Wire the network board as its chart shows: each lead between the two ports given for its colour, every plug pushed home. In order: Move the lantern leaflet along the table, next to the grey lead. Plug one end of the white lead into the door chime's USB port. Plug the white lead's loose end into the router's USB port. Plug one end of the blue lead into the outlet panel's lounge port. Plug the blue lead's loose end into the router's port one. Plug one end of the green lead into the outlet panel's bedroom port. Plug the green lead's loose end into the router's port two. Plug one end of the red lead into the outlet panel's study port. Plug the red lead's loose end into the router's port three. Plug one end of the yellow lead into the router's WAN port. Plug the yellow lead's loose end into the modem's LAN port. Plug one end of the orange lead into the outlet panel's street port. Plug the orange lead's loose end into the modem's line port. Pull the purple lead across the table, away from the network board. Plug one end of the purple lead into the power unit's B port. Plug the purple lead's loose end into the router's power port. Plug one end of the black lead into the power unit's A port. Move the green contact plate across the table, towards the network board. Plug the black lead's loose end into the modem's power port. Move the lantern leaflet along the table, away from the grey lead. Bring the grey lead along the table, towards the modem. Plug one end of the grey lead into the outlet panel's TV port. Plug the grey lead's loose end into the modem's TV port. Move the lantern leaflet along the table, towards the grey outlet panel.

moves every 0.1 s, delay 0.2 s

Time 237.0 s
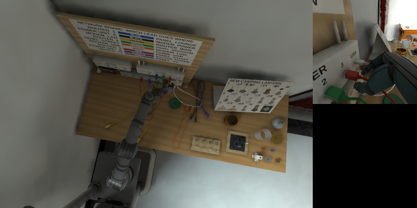C578 R527790346519564574598493481012t513522604i513557605m505537560e467740244

Rt500504500i500495500
Rt500504500i500495500
Rt500504500i500495500
Rt500505500i501494500
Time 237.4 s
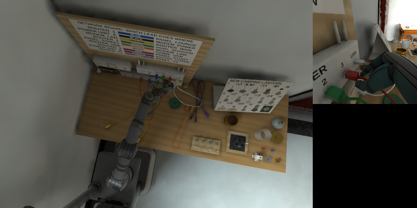C578 R526790346519564574598494481004t513527604i513551605m506537562e467740244

Rt500505500i501494500
R500500501t501502500
Rt501505498i501493497m500500499
Rt501513496i502487495m500500497
